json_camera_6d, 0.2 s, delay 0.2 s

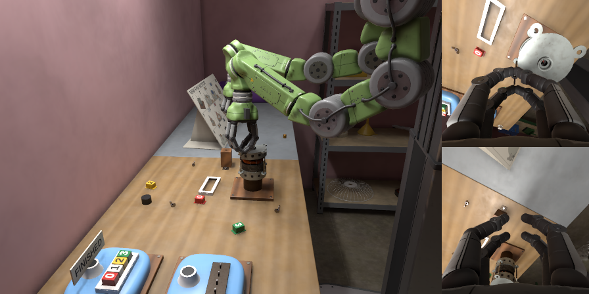R 60 -111 1317, 3 93 37, 94 -16 31, 19, tips 19 -17 146, 18 18 146, -18 18 147, -18 -18 147. L 65 7 1043, 0 97 26, 97 -7 25, 0, tips 19 3 144, 18 -8 145, -18 -4 145, -18 4 145. Base. Camera 563, -4 -93 -37
{"right": {"position": [0.060, -0.111, 1.317], "rotation": [-0.348, -0.336, 0.875, 0.937, -0.159, 0.311], "gripper": 0.019, "thumb": [0.019, -0.017, 0.146], "index": [0.018, 0.018, 0.146], "middle": [-0.018, 0.018, 0.147], "ring": [-0.018, -0.018, 0.147]}, "left": {"position": [0.065, 0.007, 1.043], "rotation": [-0.258, -0.251, 0.933, 0.966, -0.067, 0.249], "gripper": 0.000, "thumb": [0.019, 0.003, 0.144], "index": [0.018, -0.008, 0.145], "middle": [-0.018, -0.004, 0.145], "ring": [-0.018, 0.004, 0.145]}, "base": [0.000, 0.000, 0.000]}

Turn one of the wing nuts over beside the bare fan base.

{"right": {"position": [0.060, -0.111, 1.317], "rotation": [-0.347, -0.335, 0.876, 0.937, -0.160, 0.310], "gripper": 0.019, "thumb": [0.019, -0.018, 0.146], "index": [0.018, 0.019, 0.146], "middle": [-0.018, 0.018, 0.147], "ring": [-0.018, -0.018, 0.147]}, "left": {"position": [0.066, 0.022, 1.049], "rotation": [-0.257, -0.250, 0.933, 0.966, -0.068, 0.248], "gripper": 0.001, "thumb": [0.019, -0.034, 0.113], "index": [0.018, 0.045, 0.087], "middle": [-0.018, 0.046, 0.090], "ring": [-0.018, -0.045, 0.090]}, "base": [0.000, 0.000, 0.000]}
